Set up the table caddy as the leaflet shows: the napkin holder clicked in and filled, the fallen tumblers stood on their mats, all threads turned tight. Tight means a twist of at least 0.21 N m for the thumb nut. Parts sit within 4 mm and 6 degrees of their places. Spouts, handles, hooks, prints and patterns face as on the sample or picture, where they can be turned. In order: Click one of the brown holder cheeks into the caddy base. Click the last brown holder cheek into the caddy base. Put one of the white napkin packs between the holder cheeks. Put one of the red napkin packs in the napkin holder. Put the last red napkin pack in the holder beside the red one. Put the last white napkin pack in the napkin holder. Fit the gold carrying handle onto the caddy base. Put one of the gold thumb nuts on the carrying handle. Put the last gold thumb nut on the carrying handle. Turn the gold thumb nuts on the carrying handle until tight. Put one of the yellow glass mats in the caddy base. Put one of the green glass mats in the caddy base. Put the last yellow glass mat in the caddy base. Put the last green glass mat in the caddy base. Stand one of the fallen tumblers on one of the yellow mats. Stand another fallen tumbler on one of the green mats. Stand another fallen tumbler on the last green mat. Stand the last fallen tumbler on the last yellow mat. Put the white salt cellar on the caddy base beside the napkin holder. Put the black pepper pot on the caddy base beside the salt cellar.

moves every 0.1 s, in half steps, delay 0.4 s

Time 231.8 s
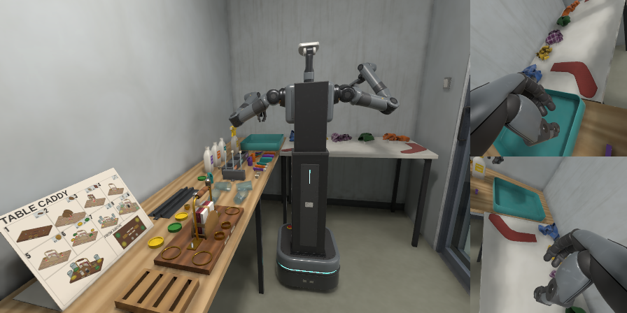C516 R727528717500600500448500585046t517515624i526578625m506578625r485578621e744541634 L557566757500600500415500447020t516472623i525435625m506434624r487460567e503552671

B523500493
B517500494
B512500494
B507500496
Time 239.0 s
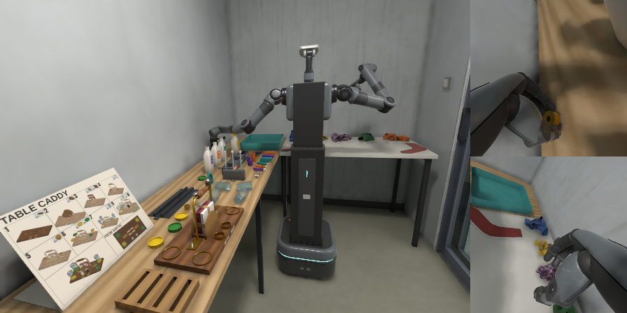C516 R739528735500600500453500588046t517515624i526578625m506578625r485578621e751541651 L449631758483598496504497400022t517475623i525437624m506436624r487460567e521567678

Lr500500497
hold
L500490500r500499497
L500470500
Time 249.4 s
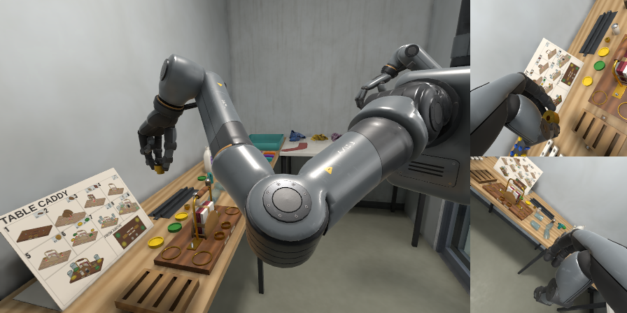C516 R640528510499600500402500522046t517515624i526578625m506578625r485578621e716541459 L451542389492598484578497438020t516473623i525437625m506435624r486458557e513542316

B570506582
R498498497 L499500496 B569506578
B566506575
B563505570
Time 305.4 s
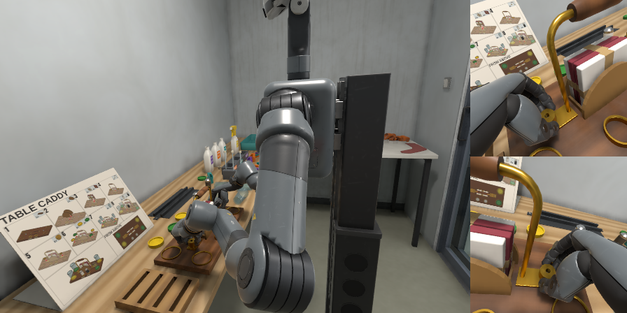C516 R474626483473594479426493567019t516530623i525567625m506566623r487540559e591578507 L456625428513594532583507445018t516470623i525436624m506433624r487458557e507563320

hold
Rt504511497r500501499
hold
Rt504510498i499492498m500498500 Lt500490497m500504499
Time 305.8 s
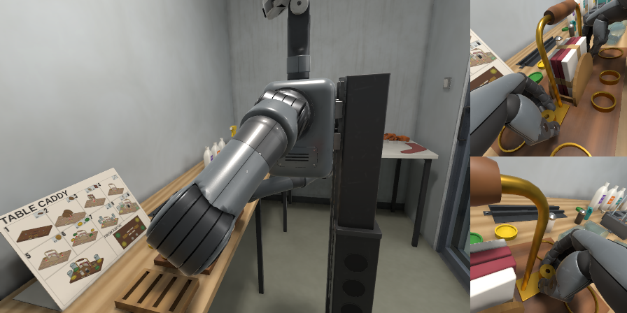C516 R474626483466594495467493594019t516530623i525566625m506566623r487541558e585586486 L456625428527594522548507412018t517470623i525437624m506434624r486457557e482543321

R498498501t501504499i500497499m500499500 Lt500496499i500501500m500502500
R498498501500498500500t499500500i500501500m500501500r500499501 L501500504500496500500t500501500i500499500m500499500
R499498503500480500500t500499500e513492533 L503500505500480500500t500501500i500499500
R501500504500458500500t501499500i500502500m500502500 L505500504499458498500t500501500i500498500m500498500
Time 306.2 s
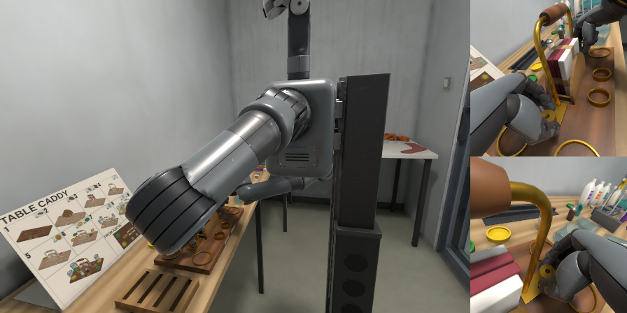C516 R474626483465594497474493596020t516530623i525566625m506566623r486542556e584586483 L456625428528594521542507410018t518470623i525436624m506434624r486457557e477539322

R501500504500442500500t501498500i500503500m500503500 L507502503499440498500t500501500i500497500m500497500
R502500506498430501500t500498500i500503500m500504500e526460606 L504502499498428501500t500502500i500496500m500497500
R502498506498424501500 L503500498498422501500t500502500m500499500
R500500507500414500500t500498500i500503500m500501500r500500502e496430643 L503502498498410501500t500503500i500498500r500501503
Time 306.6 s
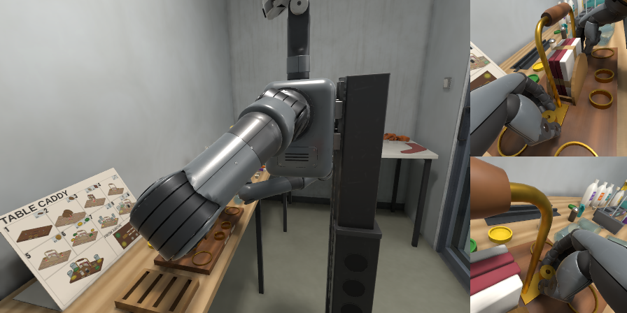C516 R474626483466594496468493595022t515528623i525567625m506566624r487542557e585586486 L456625428527594522547507412021t518473624i525436624m506433624r486457557e481542321

R496502505500398500500i500501499r500499505 L503504498498396501500r500502504
R496500505498398501500t501498500m500499501r500498506 L504502495498394501500i500499500r500501504
R497498507497408499500m500500501r500499506 L504500499498404501500e619558632
R497498507499418498500t501501500i500498500r500500505 L504502502497414499500t499498500i500501500m500499500r500501507
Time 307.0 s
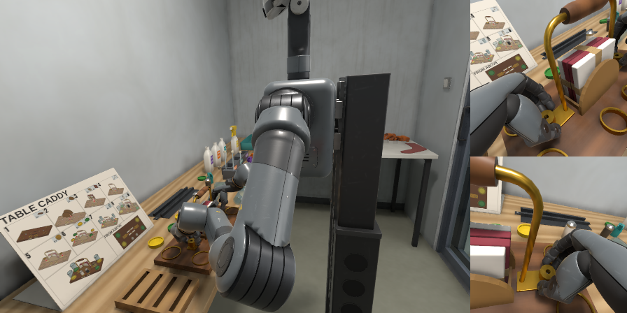C516 R474626483472594480427493568028t516526623i526570625m506570624r487542557e590578507 L456625429515594532582506443026t518474624i525432624m506430624r486457557e508564320

R496498508500434500500t500504500i500496500m500495500e402398572 L504502502499430498500t499495500i500504500r500501506e545524600
R496500508500450500500i500496500e421424540 L504502502500446500500e510514564
R497500502499458498500t500503500i500496500m500495500e424436528 L504500502498456501500t500496500i500504500e484512537
R498500501499462498500t500503500i500501500m500501500 L504500502500460500500i500501500m500501500e473514531
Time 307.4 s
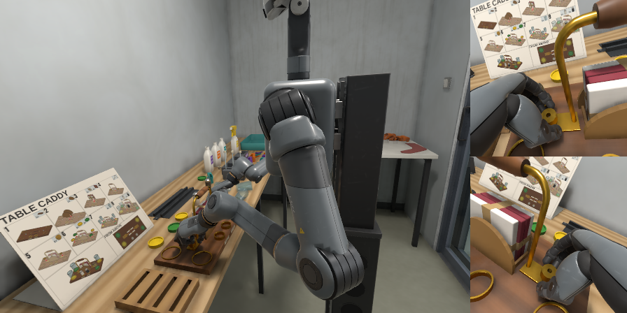C516 R474626483489594467401493512030t516524623i526571624m506570624r487540563e578556539 L456625428492594534600507504029t518476624i526431624m506430624r487459561e541583343

R501500502499476498500t500501499i500498499m500499499e447458512 L502500503500474500500t500495498i500503499m500504499r500500498e477510516
R503500501502496499500t501506499i500496499m500496499r500500497 L502500499499496498500t501491497i500505498m500506498r500500497
R505500497502518499500t501508498i500494499m500495498 L503498498499520498500t501493498m500504499e503494479
R505498497500536500500t500503499i500496499m500498499r500500497 L502498496500536500500t500495499i500504499r500500497
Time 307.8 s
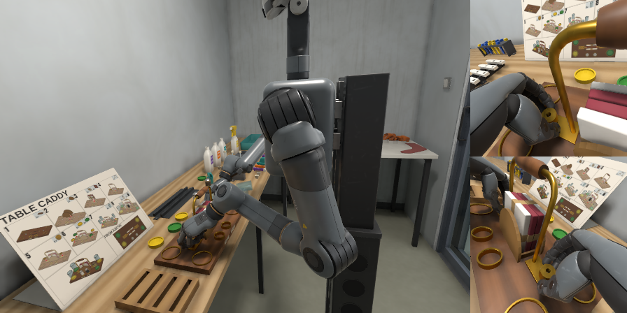C516 R473626484506594466407493463023t517528623i525568625m506567625r487540567e559538550 L456625429476594526585507552024t517472624i525433625m506429624r487460567e545587358

R506498498500544500500t501504499m500498499r500500497e583568472 L502498496501546502500t500494498m500504499r500500497
R505498497500552500500t502505499i500496499m500496499r500500497e583570462 L501498497501552502500t500493498i500505499r500500497
R503500493500566500500t502506499i500494499r500500497 L498498497502566499500t500491498i500506499m500505499r500500497
R503498493499580503500t502507498m500494498r500500497e612618394 L498498497502580499500
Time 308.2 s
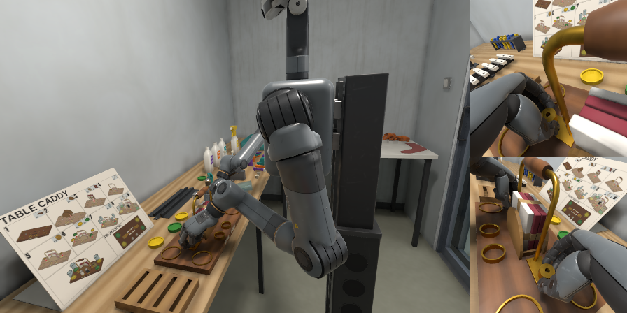C516 R473626485508594467409494459020t517530623i525568624m506565624r487540564e557536551 L456625429476594524582507556019t518469623i525434624m506432624r487460564e542587359

R504498495499594503500t503509498 L496498498503592501500t499495499i500503500m500503500r500499497
R504498495501604502500r500501498e584622321 L496500501503602501500e364412387
R502498496500604500500r500501498 L497500502503600501500t500495499r500499498
R499498496500592500500e512572341 L497500502502588499500t501494498i500503499m500505498r500499499
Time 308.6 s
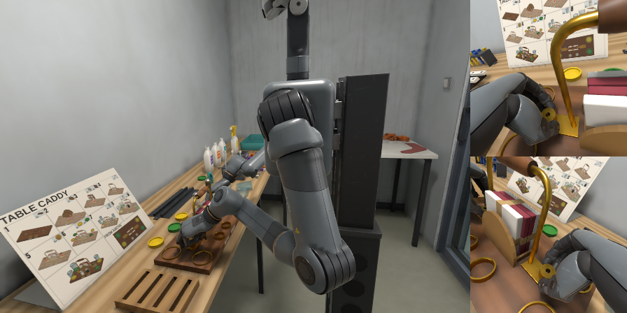C516 R474626484496594466400494495020t516530623i525567624m506566624r487540561e574553542 L456625429487594532598507521019t518469623i525434624m506432624r487460560e537583343

R501498497501582502500 L496500505501580497500t502492498i500504499r500499499
R501498497501572502500r500501499e475536389 L496500505501570497500t502491497m500505498r500499499e367396501
R499498498500564500500t502510497i499493498m500494498 L497498502502560499500t501489497i500503499m500506498e393412517
R499498498500550500500t501507498i500495499m500496499e464520447 L498498504502548499500t500493498i500502499m500503499
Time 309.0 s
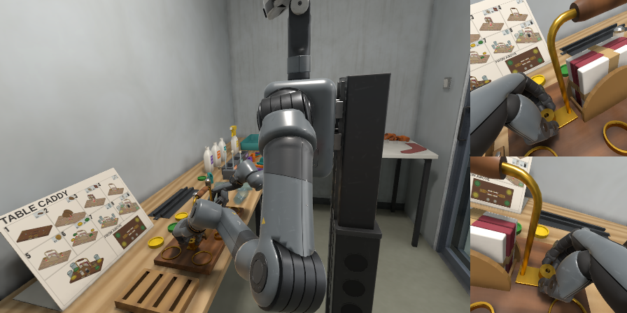C516 R474626483475594477421494561020t516530623i525567625m506565624r487541558e591577509 L456625429510594533587507452019t516469623i525435625m506432624r487459557e511567321

R499498498501528502500t500502500i500499500m500499500r500499500 L498498504t500498500i500501500m500501500
R498498501501502502500t500499500i500501500m500501500r500499501 L498498504500500500500t499501500i500499500m500499500r500500501
R499498503500474500500t501499500i500502500m500502500 L502498503500474500500t499501500i500498500m500498500
R501498504500454500500t501498500i500503500m500502500 L504500502499454498500t499501499i500497500m500497500
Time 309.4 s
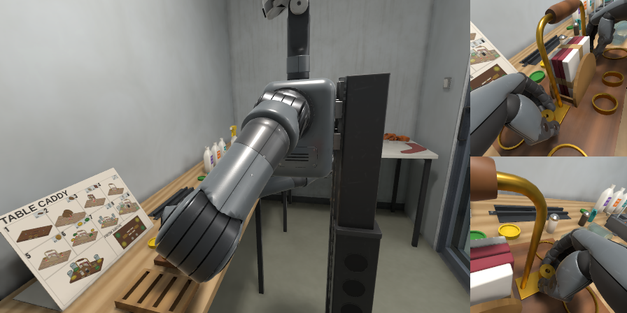C516 R474626483466594493462494592019t517530623i525567624m506565624r487542557e587585485 L456625428526594523552507415017t518469623i525437624m506433624r486457556e484545320

R500498507500440500500t501498500i500503500m500503500e530470593 L506502501499438498500t500501499i500497500m500496500
R500500507500430500500t500498500i500501500 L504502499498426501500m500499500
R500500507500422500500 L503502498498418501500t500502500i500497500m500501500r500501501
R499500506498408501500t500499500i500499500e487426654 L503502498498406501500t500503501m500501501r500502504
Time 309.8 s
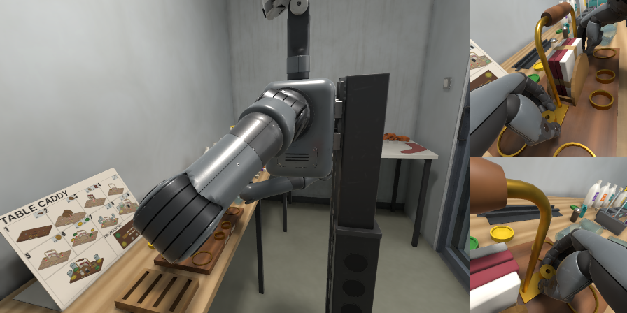C516 R474626483466594494465493593023t516528623i525569625m506567624r487541557e586585485 L456625428526594523550507413022t518473624i525436624m506432624r486457557e482544320

R496500505498396501500t500498500r500499504 L503502498498392501500i500497501r500502506
R496498505498400501500t500497500m500501500r500499505e420378666 L503502498498394501500e650580630
R497498507497412499500r500499506 L503500501498406501500
R496500508499422498500t500502501i500497500m500497500r500500506e392384598 L504502502499418498500t500497500i500503500r500500504
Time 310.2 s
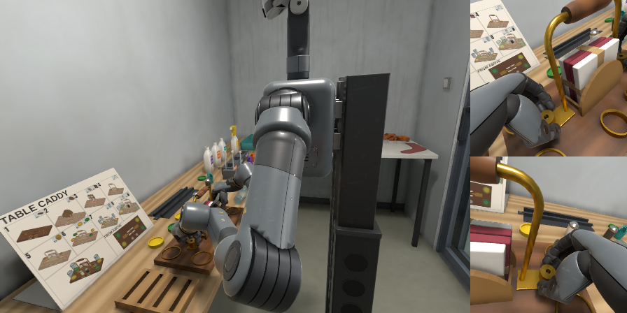C516 R474626483474594479424493565027t517526623i526571625m506569624r487541557e591578507 L456625429513594533585506447025t517474623i525433624m506430624r486458557e511566321

R495500506500438500500i500495500m500495500e408410561 L506502501499434498500t499495500i499506500e535522590
R496498505500452500500t500504500m500495500e419428538 L504500502498450501500t499495500e498516554
R498500504499458498500t500501500i500499500m500499500 L504500502498456501500t500499500i500501500m500501500e478514535
R499500503499464498500t501504499i500498499m500499499r500500499e423436519 L504500502500462500500t501496499i500502499m500503499r500500499e472512526
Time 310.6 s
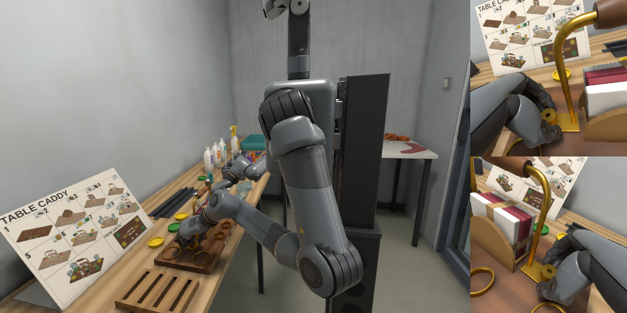C516 R474626483494594466400493499030t517524623i526570625m506571625r487540562e576554541 L456625429488594533598507516030t517476624i526430625m506430625r487460563e541583345

R501500502500486500500t501508498i500495498m500497498r500500497 L503500501500484500500t501494498i500504498m500505498r500500497
R503500498500506500500t501511497i499493498m500495498 L502498499500508500500t501493498i500505498
R508498497500526500500r500500497e553542488 L503498498500528500500t500495499m500503499r500500497e504494471
R505498497500540500500t501509498i499492499m500496499r500500497e575560478 L501498497500540500500r500500497
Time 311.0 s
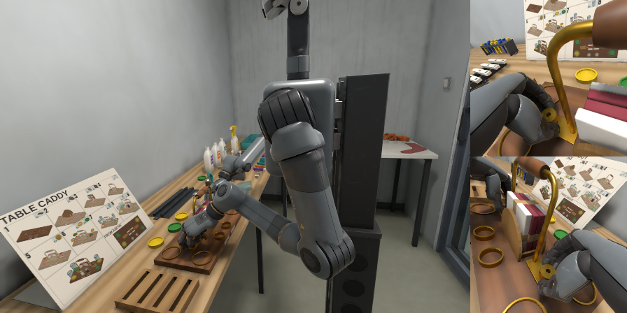C516 R473626484507594466408493460024t517527624i525568625m506567625r487540567e557537551 L456625429476594525584507554023t517472624i525433625m506430625r487460566e543587358

R505498497500546500500t502509498r500500497e581568469 L501498497500546500500t500494498i500505499m500504499r500500497
R504500495500556500500i499492498r500500497e588580452 L501498497502556499500t500492498m500505499r500500497
R504500492500572500500t503509498r500500497 L498498497502572499500r500500497
R505498494500586500500e610624381 L496498498503584501500t500495499m500504499e425448391
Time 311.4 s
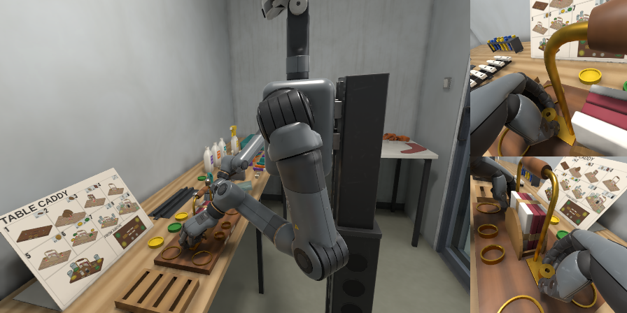C516 R473626485508594466409493458020t516530623i525568624m506565623r487540564e558538550 L456625429475594525582507556020t518469623i525433624m506432624r487460564e541587357

R504498495500598500500t504510498r500501498e598628343 L496498501503596501500r500499498
R503498493501606502500e569616317 L497498502503602501500
R501498494501600502500 L497498502502594499500r500499499
R499498496501588502500t504509497r500501499 L498500504502584499500
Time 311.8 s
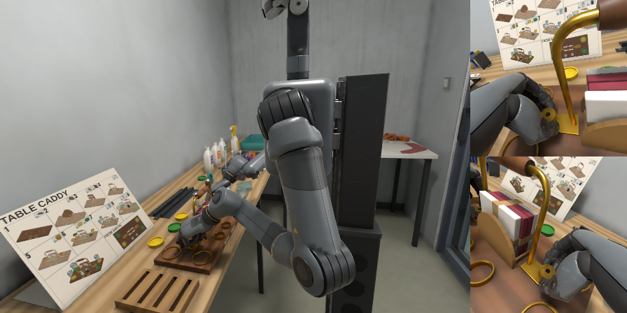C516 R474626484494594466400494501019t515530623i525567625m506565624r487540560e577555540 L456626429489594532599506514019t517469623i525434624m506432624r487459559e535582340

R501498497501578502500e483546376 L498500504502576499500i500502500r500499499e360392487
R499498496501568502500 L497498502501566497500t501493498m500504499e382406508
R498498497500560500500t504509498i499494499r500501499e464524426 L497500502501558497500e398418524
R498498497498540501500t501504499i500497499m500499499 L498500504502538499500t500496499m500502500
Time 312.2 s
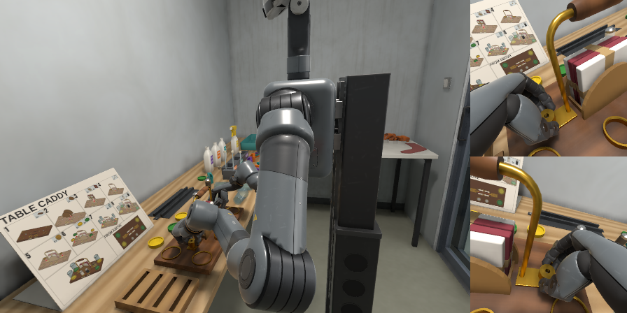C516 R474626483473594479425493566019t515530623i525567625m506565624r487541558e591578506 L456625428512594532584507446019t517469623i525435624m506432624r487458558e508564320

R497498499t499500500i500501500m500501500r500499500e485508489 Lt499500500i500500499m500499500r500501501
R498498501500488500500t500499500i500501500m500501500r500499501 L502500503499486498500t499500500i500499500m500498500
R499498503500462500500t501498500i500502500m500502500 L502500503499462498500t499501500i500498500m500497500
R501498504501446502500t501498500i500502500m500503500 L504500502500444500500t499501499i500497500m500497500
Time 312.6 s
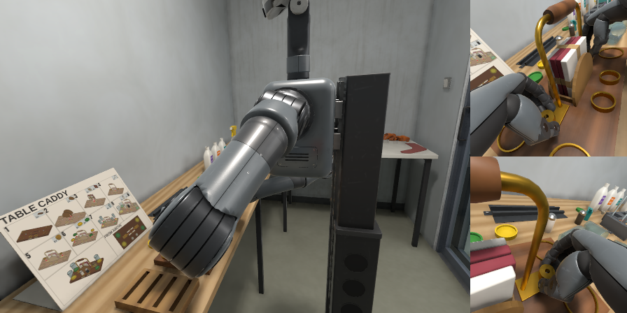C516 R474626483466594495467493594019t516530623i525567625m506565624r486542557e586585485 L456625428527594522548507413018t517470623i525437624m506433624r486458557e482544321

R499498506501434502500t500498500i500503500e528464602 L504500499500432500500i500497500
R500500507500426500500i500501500m500502500 L503502498500422500500t500501500m500501500
R500500507500416500500t500498500r500499502 L502502496498412501500t500502500i500498500m500501500r500500502
R498500504498400501500e469410667 L502504496497398499500t500503501i500498501m500500501r500501505e682612596
